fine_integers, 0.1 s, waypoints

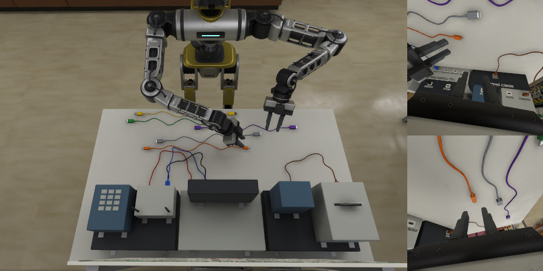R 477 143 872, 8 56 -82, -99 15 0, 30. L 462 257 980, 58 -12 -81, 21 98 0, 33. Base. Camera 933 -19 1864, -44 -1 -90, 0 100 -1
47686,14253,87221,-17162,19961,5429,2979,46234,25687,97985,2722,24998,-861,3291,0,0,0

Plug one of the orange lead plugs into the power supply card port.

47870,14565,85719,-17399,19729,5488,2979,46207,25630,98013,2685,25131,-866,3291,-25,1,-2
